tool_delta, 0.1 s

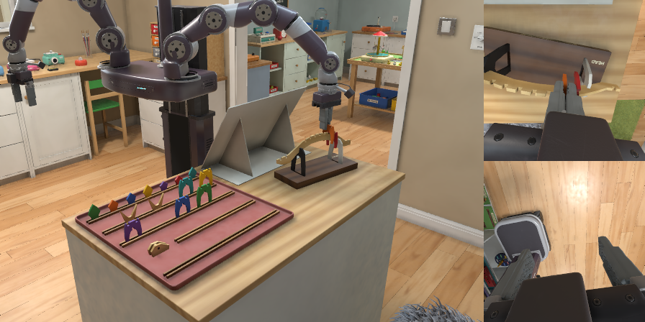R -867 451 1697, 0 100 0, -81 0 59, 94. L 294 483 1473, 0 100 0, 81 0 58, 6. Base. Camera 650, 0 39 92, 100 0 0

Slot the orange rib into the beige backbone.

R500500500500500500500 L500500508500500500494 B500500500
